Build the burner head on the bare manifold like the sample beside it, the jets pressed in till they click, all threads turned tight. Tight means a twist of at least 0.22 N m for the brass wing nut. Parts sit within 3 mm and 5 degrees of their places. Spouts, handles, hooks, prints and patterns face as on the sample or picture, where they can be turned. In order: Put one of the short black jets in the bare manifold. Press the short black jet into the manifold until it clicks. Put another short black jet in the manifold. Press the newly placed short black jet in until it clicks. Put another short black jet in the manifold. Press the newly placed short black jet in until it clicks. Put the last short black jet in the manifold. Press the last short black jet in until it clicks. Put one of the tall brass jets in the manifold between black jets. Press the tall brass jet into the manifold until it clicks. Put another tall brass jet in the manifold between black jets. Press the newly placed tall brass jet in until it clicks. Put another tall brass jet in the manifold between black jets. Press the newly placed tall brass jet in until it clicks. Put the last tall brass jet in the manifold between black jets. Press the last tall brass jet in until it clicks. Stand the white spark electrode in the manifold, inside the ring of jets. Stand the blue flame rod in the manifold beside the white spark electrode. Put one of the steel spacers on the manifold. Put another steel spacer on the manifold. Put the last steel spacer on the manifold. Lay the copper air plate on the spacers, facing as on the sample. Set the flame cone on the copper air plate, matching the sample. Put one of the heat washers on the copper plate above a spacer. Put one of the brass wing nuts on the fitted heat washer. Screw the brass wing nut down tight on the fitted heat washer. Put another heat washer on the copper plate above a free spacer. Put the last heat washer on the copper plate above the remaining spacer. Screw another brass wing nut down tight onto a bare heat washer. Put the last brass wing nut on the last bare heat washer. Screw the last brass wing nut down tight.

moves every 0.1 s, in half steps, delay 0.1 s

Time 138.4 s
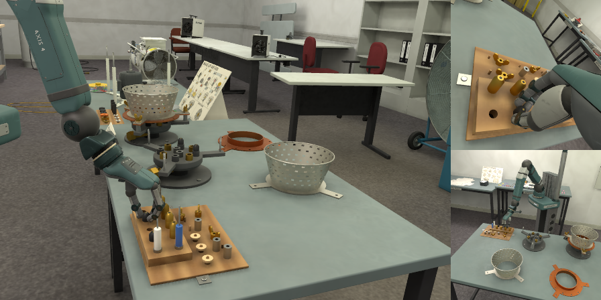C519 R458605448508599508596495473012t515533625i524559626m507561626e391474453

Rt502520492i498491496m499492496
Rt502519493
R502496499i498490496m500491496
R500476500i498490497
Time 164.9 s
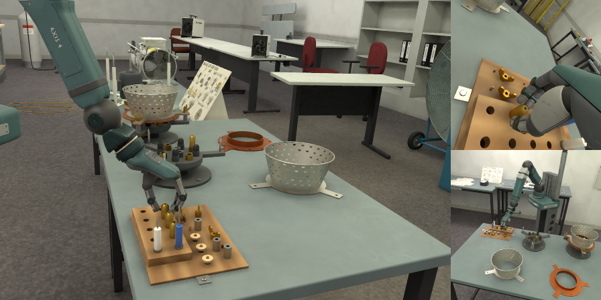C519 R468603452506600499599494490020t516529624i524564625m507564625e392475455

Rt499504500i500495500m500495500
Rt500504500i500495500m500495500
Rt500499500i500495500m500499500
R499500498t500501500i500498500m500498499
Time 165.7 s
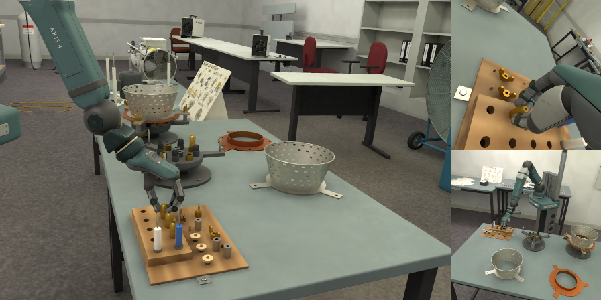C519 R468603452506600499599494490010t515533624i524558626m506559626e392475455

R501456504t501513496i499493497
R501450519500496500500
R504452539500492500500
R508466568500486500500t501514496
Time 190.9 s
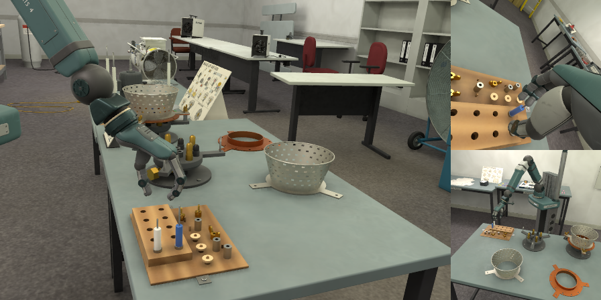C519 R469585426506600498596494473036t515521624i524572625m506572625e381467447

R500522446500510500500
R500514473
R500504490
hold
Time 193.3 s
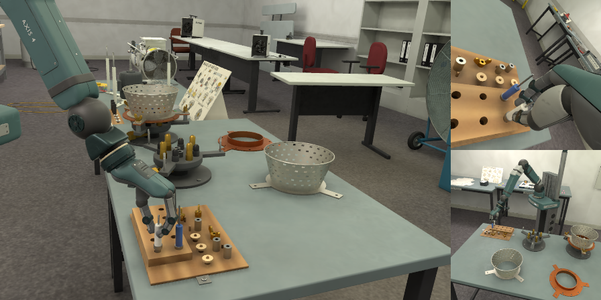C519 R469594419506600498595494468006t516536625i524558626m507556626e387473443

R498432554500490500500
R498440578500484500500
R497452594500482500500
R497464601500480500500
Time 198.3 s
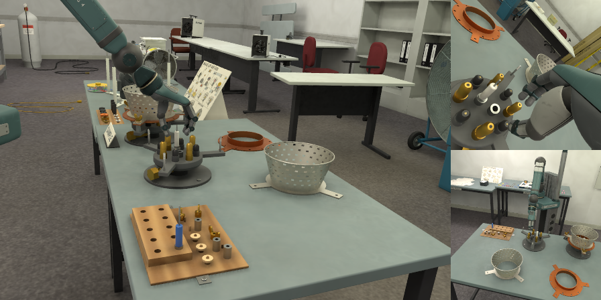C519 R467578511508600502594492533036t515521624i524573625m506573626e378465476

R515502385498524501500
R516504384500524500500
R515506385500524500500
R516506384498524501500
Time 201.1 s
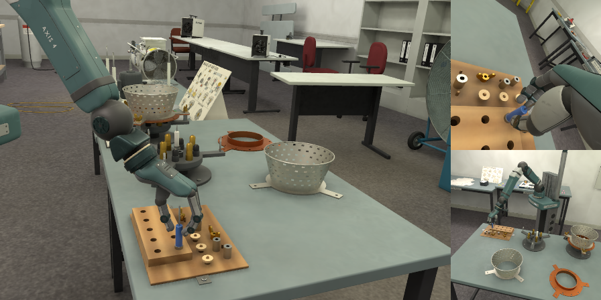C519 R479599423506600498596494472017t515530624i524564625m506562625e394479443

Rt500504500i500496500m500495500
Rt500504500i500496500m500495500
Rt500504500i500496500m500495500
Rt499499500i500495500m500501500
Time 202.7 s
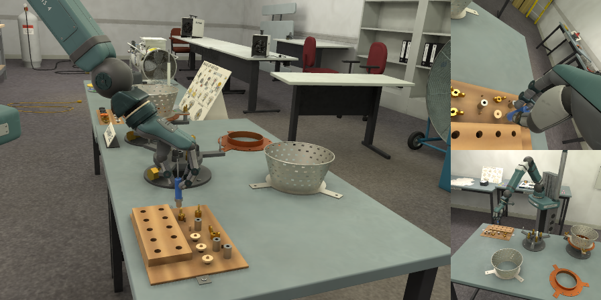C519 R476579443506600499599494485005t515535624i523553624m506557625e382467454

R488476608500478500500t500510497i499496499m500494498
R489480610500478500500t500511496i499495498m500493497
R490486612501480502500
R490488612501480502500
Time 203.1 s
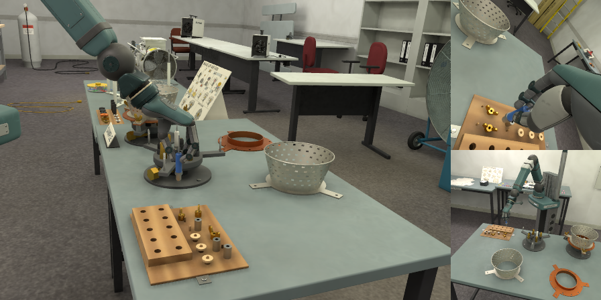C519 R474575466506600500600494501005t515535624i523553624m506557625e378463461

R489488613500478500500i499496499
R487490614500478500500
R489492613500478500500
R489494613500478500500
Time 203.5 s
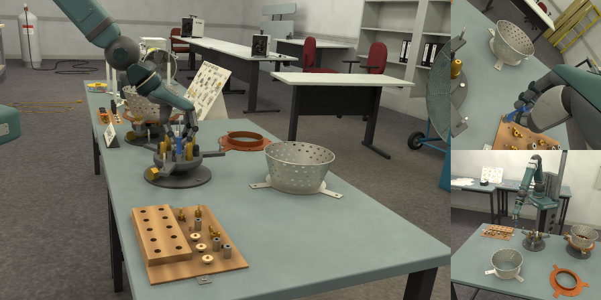C519 R471573489506600500598494518005t515535624i523553625m506557625e376463469

R487498614502478499500
R486502612503480500500t499510498i499497499
R486508609501480502500t500511497i499496499
R489516603500482500500i499496498
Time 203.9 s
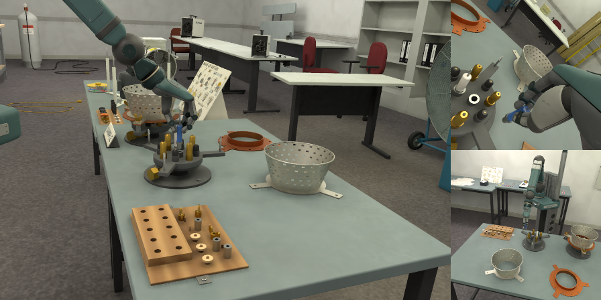C519 R469573512506600501594494533005t515535624i523553625m506557625e377464477

R493526578502486499500t500511496
R494530549502492499500
R495520524t499509497i500497499
Rt499507498i500498500m500494498
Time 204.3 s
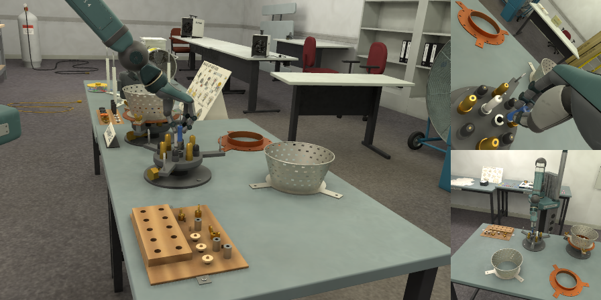C519 R468578523506600502592494539005t515535624i523553625m506557625e380468482

R498500501500500500500m500494497
hold
hold
R501504502497496500500
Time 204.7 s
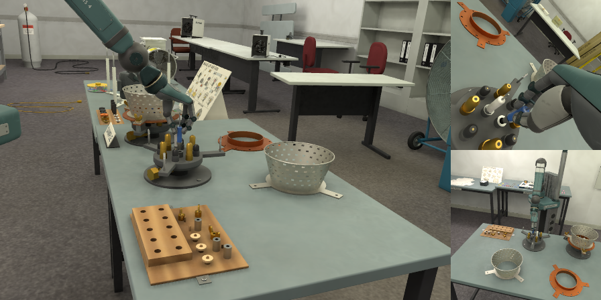C519 R467578524506600502592494539005t515535624i524553625m506557625e380468482

R501510504496492498500
R500516503496494498500
R500520500
R499522498
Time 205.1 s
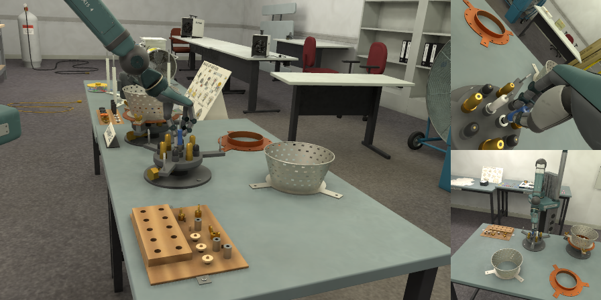C519 R468581524507600500590494543005t515535624i524553625m506557625e381469483

R500520500
R500512500
hold
hold
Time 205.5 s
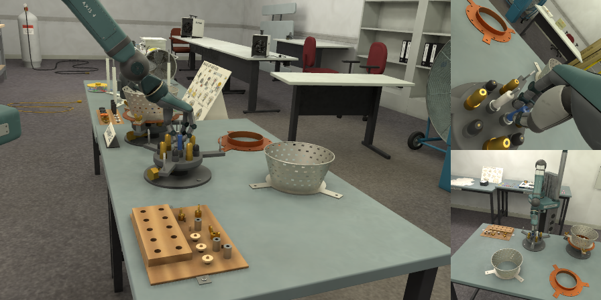C519 R468584524507600500590494543005t515535624i524553625m506557625e383471484

R500502500t499506498i500499499m500496498
R500504500t500502500i500499500m500499500
R500502500t500499500i500501500m500501500
R499496498t500497500i500503500m500503500
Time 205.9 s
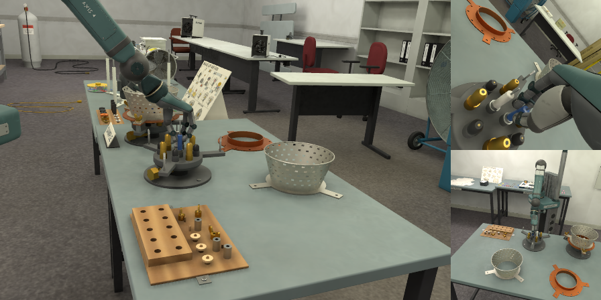C519 R468584524507600500590494543007t515534625i524553625m507558625e383471484

R499480498t500495500i500506500m500505500
R502464493t500492500i500513500m500508500
R510472470500506500500t501496500i500510500m500505500
R519490441500510500500
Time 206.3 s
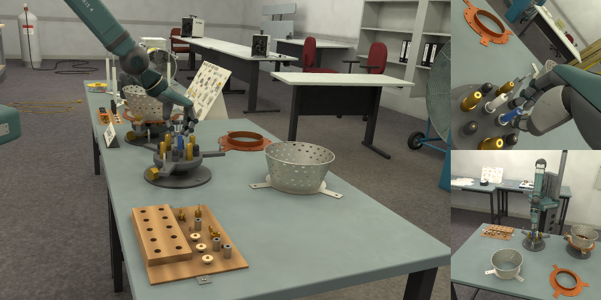C519 R468579522507600500591494541022t515527625i524564625m507565625e381468482

R530506416497514500500
R535512402497516500500t500501500
R537518396498518501500
R536520394497518502500
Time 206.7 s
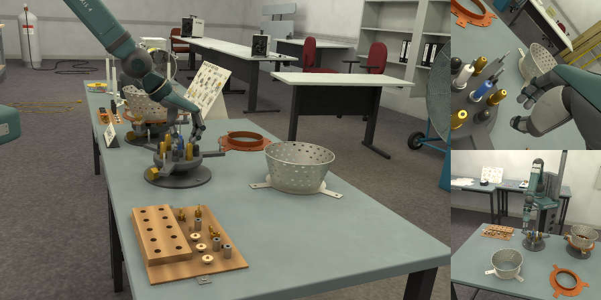C519 R475582503506600498595495530023t515528624i524566625m507566625e384469475

R537522391497518502500
R537520391497518500500
R537522391497518500500
R535522392497516500500
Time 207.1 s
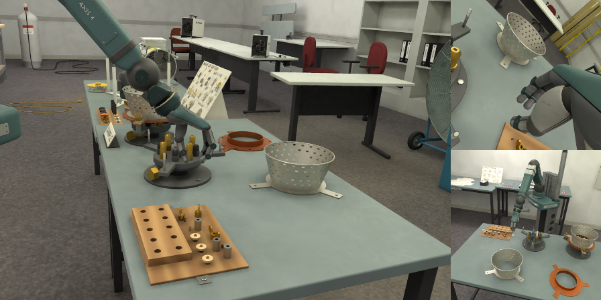C519 R483586480505600495598496518022t515528624i524566625m507566625e390473467

R535522392497516502500
R536522394498516501500
R536522394497516500500
R535522392497516500500
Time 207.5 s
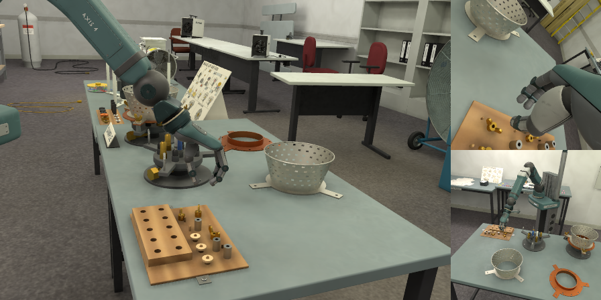C519 R491591458503600493600498506022t515528624i524566625m507566625e396479459

R535522392498514501500
R535522392497514502500
R536522394498514501500
R533522399498512501500
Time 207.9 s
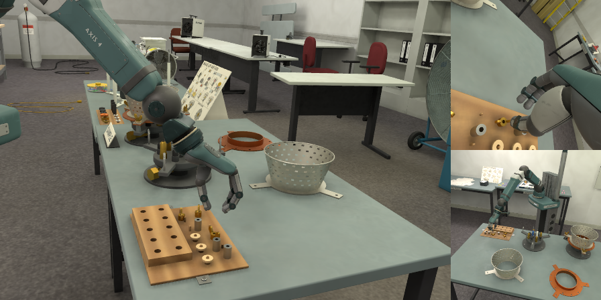C519 R498596436500600491600499495022t515528624i524566625m507566625e402488449

R526518417497510500500
R519512441497506500500
R509506468
R502502489500502500500
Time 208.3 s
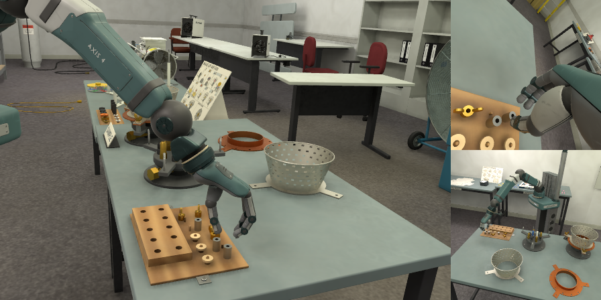C519 R503599423499600490599500490022t515528624i524566625m507566625e405495444

hold
R499498498
hold
hold
R500520500i500499500m500499500
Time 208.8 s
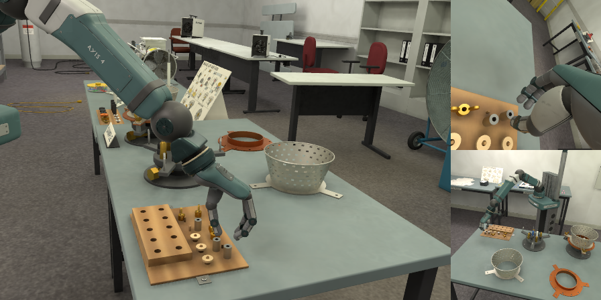C519 R503599422499600490599500489022t515528624i524566625m507566625e404495444

R501540502
R501546502
R500536500
R499520498
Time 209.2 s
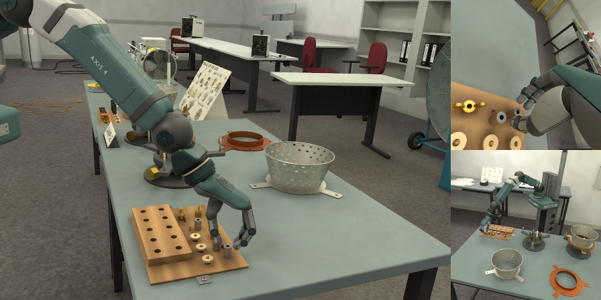C519 R503606423499600490599500489021t515528624i524565625m507565625e407500443

hold
R500500500
hold
Rt500505500i500496500m500495500
hold
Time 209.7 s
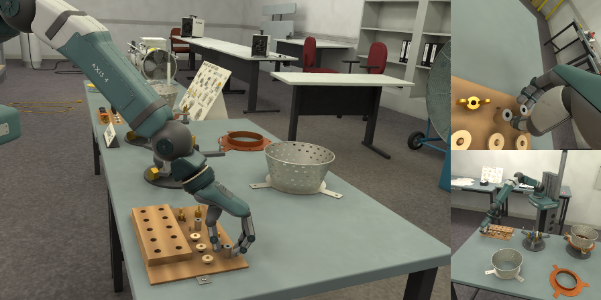C519 R503608423499600490599500489019t515529624i524564625m507564625e407500443

Rt500505500i500496500m500495500
Rt500505500i500496500m500495500
Rt500505500i500496500m500495500
Rt500499500i500496501m500500499
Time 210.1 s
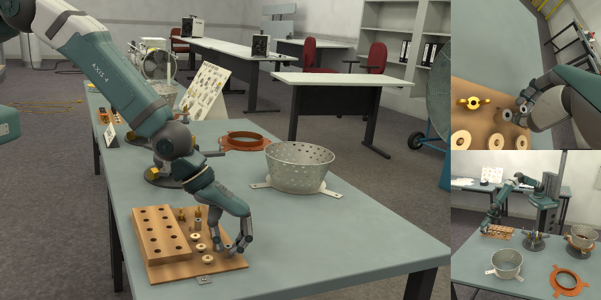C519 R503608423499600490599500489009t515534625i524559625m507558626e407500443

Rt500502499i499500500m500498499
Rt500508498i499498499m500496499
Rt501513496i499497498m499494498
Rt501511497
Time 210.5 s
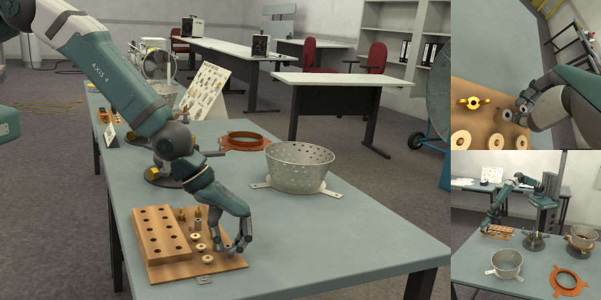C519 R503608423499600490599500489008t515535624i524558625m507557626e407500443

hold
Rt500509497i499496498m500495498
R498496501
R500482507500498500500
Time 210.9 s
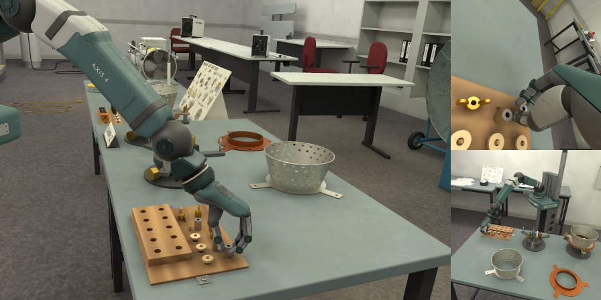C519 R503608423499600490599500489007t516536624i524559625m506557625e407500443

R499466518500496500500
R497460547500492500500
R495462574500488500500
R494468594500486500500
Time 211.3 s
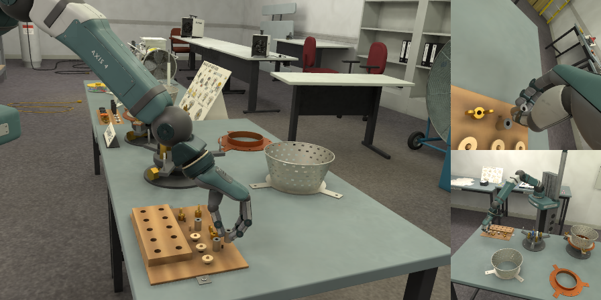C519 R502600432500600490600500495007t516536624i524559625m506557626e405494448

R495470601500484500500
R495472605500484500500
R495476605500482500500
R494480606500482500500i499495499
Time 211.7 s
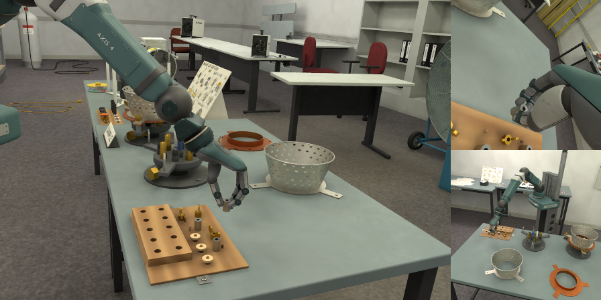C519 R501595453501599490600499507007t516536624i524559625m506557626e402488457

R494478606500482500500
R494480606501484502500t499509497
R495480608501484502500
R495482608500482500500
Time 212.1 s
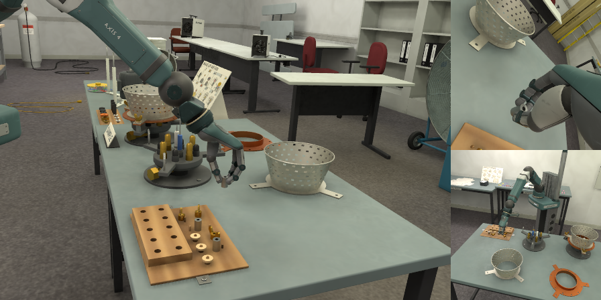C519 R500591473502600490598500518007t515536624i524559625m506557626e401485464

R495482608500482500500
R494482606500482500500
R492482608500482500500
R493480609500484500500
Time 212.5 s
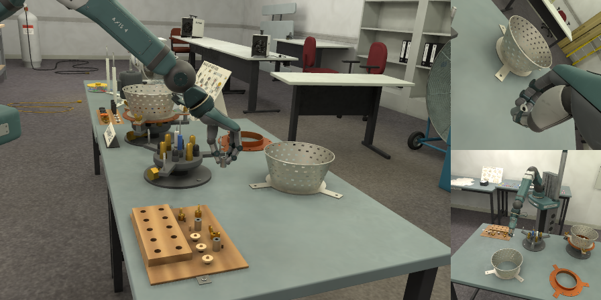C519 R499586498504599490594500533007t515536624i524558625m506557626e399485475

R492482608500484500500
R494482606502484499500
R494482606500484500500
R494480606500484500500
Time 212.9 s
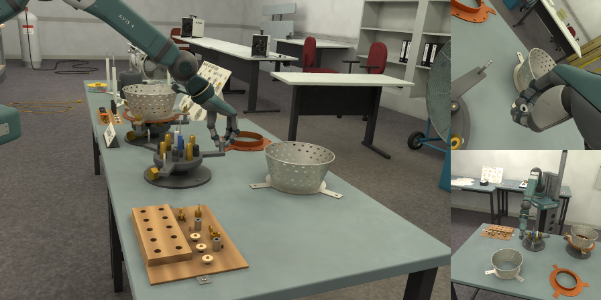C519 R498583520505599491590500544007t515536624i524558625m506557626e398487484

R495482601500486500500
R495486581502488499500
R495490558502492499500
R495496531
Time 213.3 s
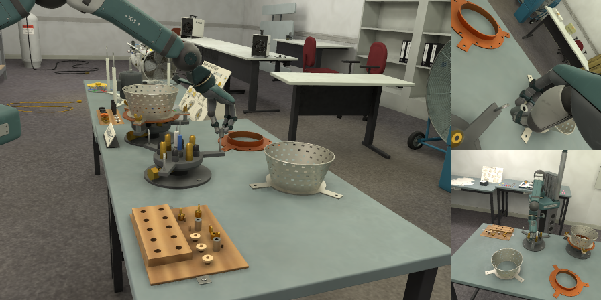C519 R497580538506599492585499552007t515536624i524558625m506557626e398490491

hold
hold
R500498500
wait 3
R499500498
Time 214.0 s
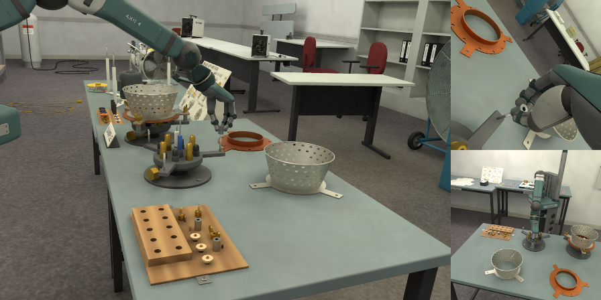C519 R496579539506600492585499553007t515536624i524558625m506557626e398490491

R499504498
R500506497
R502510499
R500510500
R497510500
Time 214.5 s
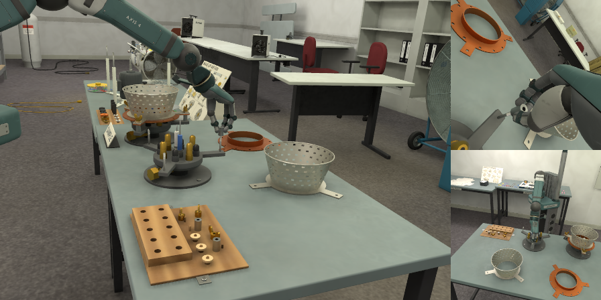C519 R497581539506600492585499552007t515536624i524558625m506557626e398491492

R497510500502500496500
R499512498502500493500
R499508498502500493500
hold
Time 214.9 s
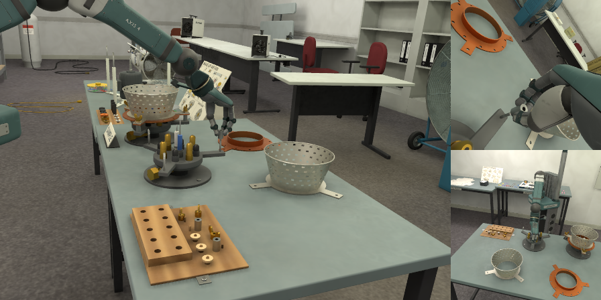C519 R496584539509599493585496553007t515536624i524558625m506557626e398491491

hold
R500518500
R500538500
R500548500
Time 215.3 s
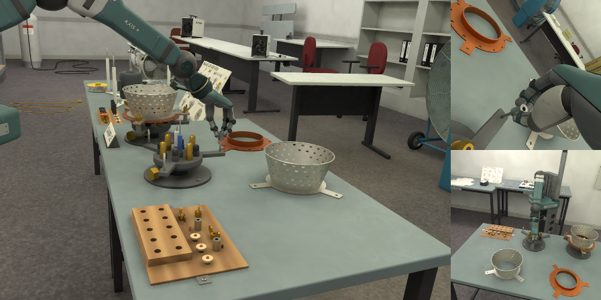C519 R496585539510599494585495553007t515536624i524558625m506557626e398491492

R500540500
R499524498
hold
hold
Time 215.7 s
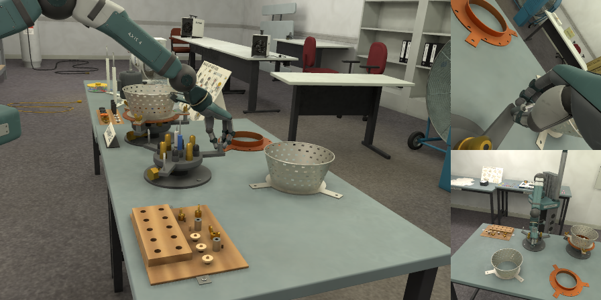C519 R496593539510599494585495553007t515536624i524558625m506557626e400496493

hold
R500502500t500504499i500497499m500497499
Rt500499500i500499500m500499500
Rt500498500i500502500m500502500
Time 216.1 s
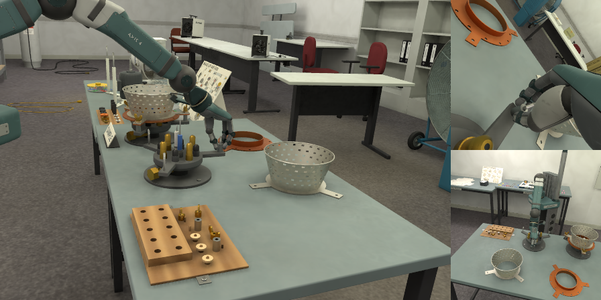C519 R496593539510599494585495553008t515535624i524559625m506558626e400496493

R500494500t500496500i500505500m500504500
R500474500t500494500i500507500m500509500
R499454498
R497444490500502500500i500502500m500504499
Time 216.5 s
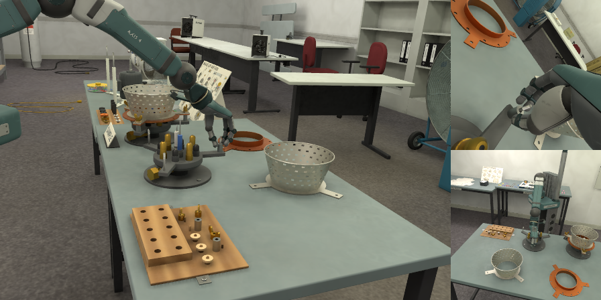C519 R496588539510599494585495553021t515530624i524565625m506565626e399493492

R498448474501506502500
R500468443502512503500m500499500
R502488414504518502500
R503504396506522501500
